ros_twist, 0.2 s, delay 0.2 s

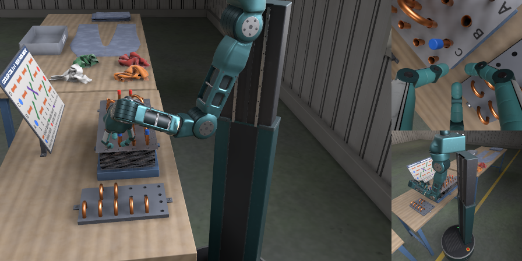R 252 -368 175, -27 -29 -92, 63 67 -40, 30, tips 0 -23 152, 20 12 153, -20 12 152. Base. Camera 1291 360 869, -82 -34 -46, -40 92 3

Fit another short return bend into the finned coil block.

twist: {linear: {x: 0.122, y: 0.054, z: -0.169}, angular: {x: -0.04, y: -0.04, z: -0.05}}
gripper: {position: 0.029}
thumb: {thumb_x: 0.000, thumb_y: 0.000, thumb_z: 0.000}
index: {index_x: 0.000, index_y: 0.000, index_z: 0.000}
middle: {middle_x: 0.000, middle_y: 0.000, middle_z: 0.000}
cmd_vel: {linear: {x: 0.000, y: 0.000}, angular: {z: 0.00}}
